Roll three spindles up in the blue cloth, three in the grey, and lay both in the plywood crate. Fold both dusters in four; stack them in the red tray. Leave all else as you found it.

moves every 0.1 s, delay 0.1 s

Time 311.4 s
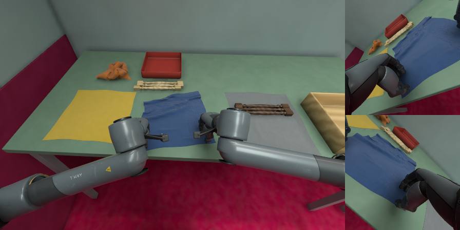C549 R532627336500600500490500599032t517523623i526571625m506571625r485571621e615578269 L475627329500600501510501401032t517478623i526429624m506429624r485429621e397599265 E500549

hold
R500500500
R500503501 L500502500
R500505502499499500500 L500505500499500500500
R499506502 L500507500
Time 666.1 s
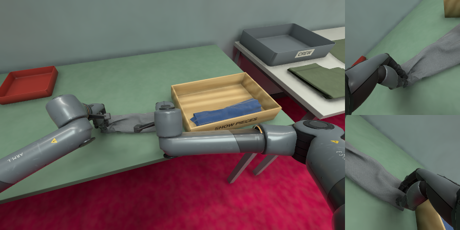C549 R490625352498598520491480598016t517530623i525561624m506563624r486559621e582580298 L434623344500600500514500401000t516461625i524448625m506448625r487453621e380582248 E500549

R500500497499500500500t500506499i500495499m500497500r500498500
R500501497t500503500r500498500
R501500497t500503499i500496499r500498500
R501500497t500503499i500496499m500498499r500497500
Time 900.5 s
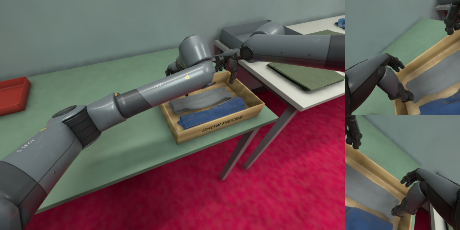C549 R557599396499600501461498592074t517501624i528592625m506592625r483592621e601530292 L509599376500600502538502408074t517498624i528408625m506408625r483408621e443576306 E500549

hold
hold
E506500
E524499
E553498
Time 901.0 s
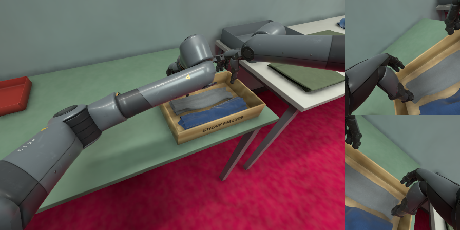C549 R559599395499600501463498593074t517501624i528592625m506592625r483592621e602530291 L511600376500600502537502407074t517498624i528408625m506408625r483408621e444576307 E501549

E585497
E614496
E636495
E650495
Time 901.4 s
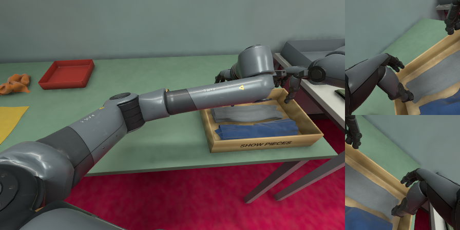C548 R616600361499600502499498600074t517501624i528592625m506592625r483592621e617531249 L564600361501600502500502400074t517498624i528408625m506408625r483408621e476577322 E522548

E656495
E652495
E639495
E617496
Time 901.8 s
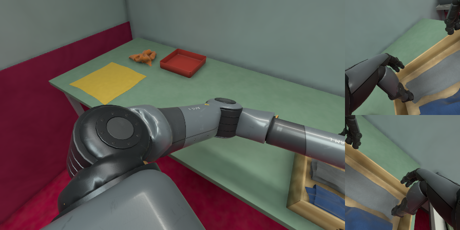C547 R673600261500600502561498579074t517501624i528592625m506592625r483592621e605531172 L632600293502600501438502421074t517498624i528408625m506408625r483408621e539577316 E561547

E588497
E554498
hold
hold
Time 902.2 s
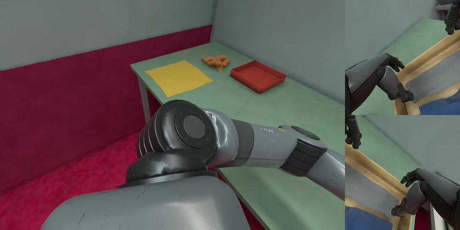C546 R673600196501600501586498551074t517501624i528592625m506592625r483592621e577531138 L647601241502600500414502449074t517498624i528408625m506408625r483408621e568577296 E582546

hold
hold
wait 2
R498499504t500501500i500499500m500498500r500499500 L498500505500501500500t500499500m500501500r500501500
R495499510500501500500t500506500i499494500m500493500r501494500 L497499511t500493500i499506500m500507500r501506500
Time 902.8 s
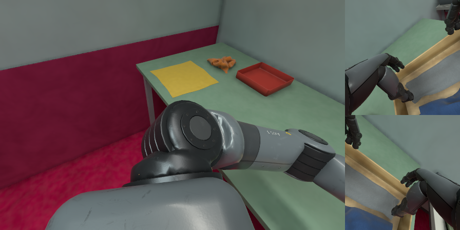C546 R672600192501600501587498550074t517501624i528592625m506592625r483592621e575531136 L647601238502600500413502451074t517498624i528408625m506408625r483408621e569578295 E583546

R490499519500503500500t500511500i499489500m500488500r501489500 L494498521500502500500t500488500i499510500m500512500r501511500
R486498526500504500500t500511500i499489500m500489500r501489500 L492498531500504500500t500489500i499510500m500511500r501511500
R482497533500504500500t500503500i500496500m500495500r500496500 L490498539500505500500t500497500i500503500m500505500r500505500
R480498537499504500500t500503500i500497500m500498500r500497500 L489497544500505501500t500497500i500504500m500503500r500503500e483504539
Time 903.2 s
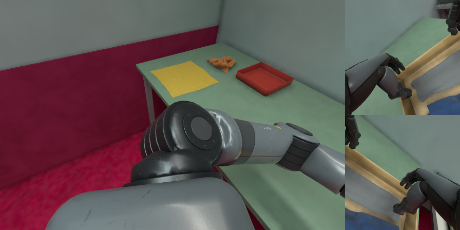C546 R669600200501600502589498546054t517511624i527582625m506581625r484582621e575530137 L645600246502600500411502454054t517488624i527417625m506418625r484418621e566580303 E583546

R480498538499505500500t500499500i500499500 L488497545500505501500t500499500i500501500e480502540
R480497538500505500500t500503500i500497500m500498500 L488498545500505500500t500494499i500504499m500503499e477502538
R480498537500505500500t500501500i500499500m500499500 L488498544500505500500t499500500i500501500m500501500e475502535
R480497538500505500500t500503500i500498500 L488497544500505501500t499500500i500501500e474500533
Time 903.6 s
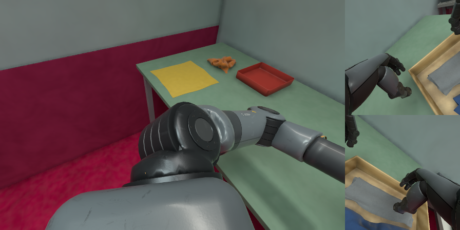C546 R660599216501600500592499540051t517512624i527579625m506579625r484580621e577528141 L640599266502600500408502461048t517485624i527420625m506421625r485421621e557582320 E583546

R480497538500505501500t500501500i500500499 L488497545501505501500t500501500m500499500e473498532
R480498538500505501500 L488498545501505501500e471498530
R480498538500505500500i500501500 L488498544500505500500e470496528
R479498538500505500500 L488497544500505500500e469493527
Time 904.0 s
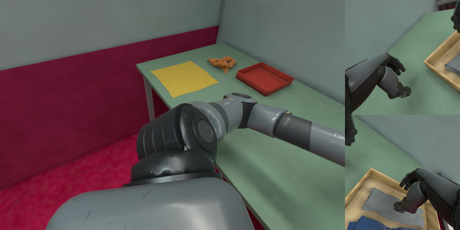C546 R651598232500600500595500532048t517514624i526578624m506579625r485579621e581527149 L634598285501600501405501468048t517485623i526421625m506421625r485421621e545581334 E583546

R479498537500505500500 L488497544500505501500
R480497537500505500500e507496529 L488497544500505501500
R481497537500505500500e506495532 L488497544500505500500
R480498537500505500500e505498533 L488498545500505500500
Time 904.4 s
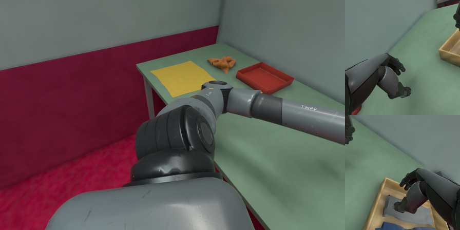C546 R642597249501600500597499525048t517514624i526579625m506579625r485579621e584526161 L629597305500600500403500476048t517485623i526421625m506421624r485421621e531578345 E583546

R479498538500505500500e503499534 L488498545500505500500
R480498537500505500500e502499535 L489497543500505500500
R482498533500504500500 L490497539500504501500
R485498528500503500500 L491498534500503501500
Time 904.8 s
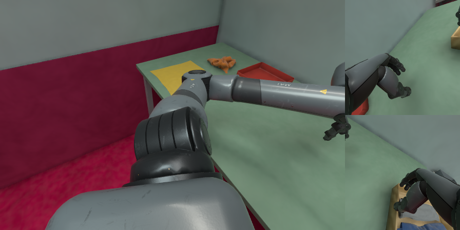C546 R634596265500600500599500517048t517514624i526579625m506579625r485579621e586525175 L624596324501600500401501484048t517485623i526421625m506421624r485421621e517573352 E583546

R489499520500503500500 L493499523500502500500
R494499512500502500500 L496499514501502500500
R498499505 L499499506501501500500
L500499501
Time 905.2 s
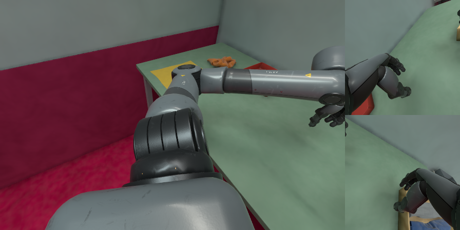C546 R629596275500600500599500512048t517514624i526579625m506579625r485579621e586526184 L621596335500600500401500488048t517485623i526421625m506421624r485421621e511571354 E583546

R500500499
hold
L500500500
B500500496
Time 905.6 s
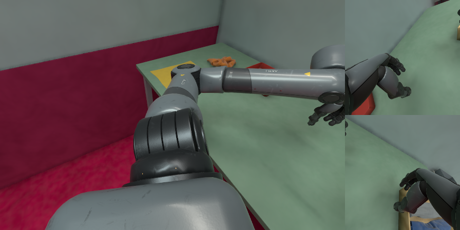C546 R628596275500600500599500512048t517514624i526579625m506579625r485579621e586526184 L621596336500600500401500488048t517485623i526421625m506421624r485421621e511571354 E583546

B500500488
B500500478
R501500498 L501500498 B500500468
B500500460
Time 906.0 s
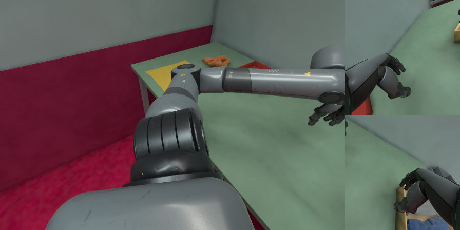C546 R629596275500600500599500512048t517514624i526579625m506579625r485579621e586526185 L621596336500600500401500488048t517485623i526421625m506421624r485421621e510571354 E583546

B500500453
R500500499 B500500447
L500499499 B500500441
B500500435
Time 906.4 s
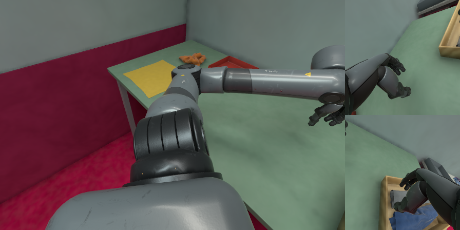C546 R629596275500600500599500512048t517514624i526579625m506579625r485579621e587526186 L621596335500600500401500488048t517485623i526421625m506421624r485421621e508571354 E583546

B500500429
R500500498 L500500499 B500500425
L500500499 B500500422
L500500499 B500500419
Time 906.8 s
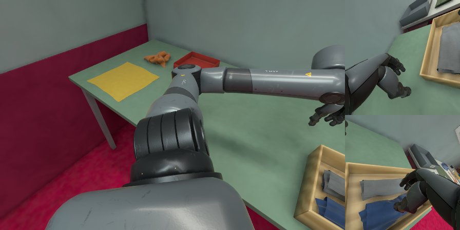C546 R629596274500600500599500512048t517514624i526579625m506579625r485579621e587526187 L621596335500600500401500488048t517485623i526421625m506421624r485421621e508571354 E583546

B500500417
B500500417
B500500418
B500500420
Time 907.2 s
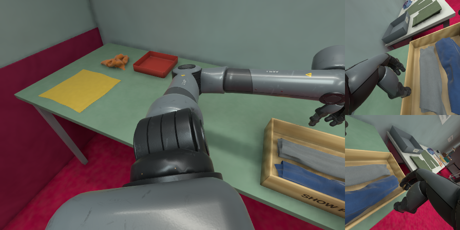C546 R629596274500600500599500512048t517514624i526579625m506579625r485579621e587526187 L621596335500600500401500488048t517485623i526421625m506421624r485421621e507571354 E583546

B500500422
B500500425
B500500430
B500500435
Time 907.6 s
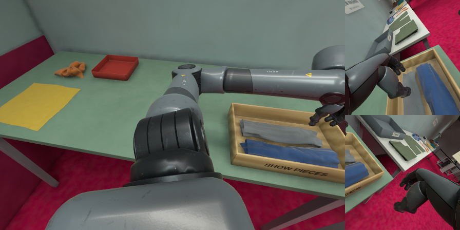C546 R629596274500600500599500512048t517514624i526579625m506579625r485579621e587526186 L621596335500600500401500488048t517485623i526421625m506421624r485421621e508571354 E583546

R499499501 B500500441
B500500448
L499499501 B500500456
B500500464
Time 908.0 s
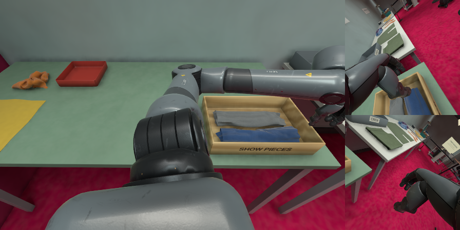C546 R629596275500600500599500512048t517514624i526579625m506579625r485579621e586526186 L621596335500600501401500488048t517485623i526421625m506421624r485421621e509571354 E583546

L499500501 B500500472
R499500501 B500500480
L499500501 B500500488
B499500496
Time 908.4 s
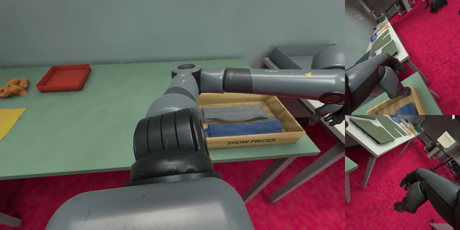C546 R628596275500600500599500513048t517514624i526579625m506579625r485579621e586526185 L621596336500600501401500488048t517485623i526421625m506421624r485421621e511571354 E583546

R500500501 L499500501 B494500500
B486500501
B477500501
B469500501
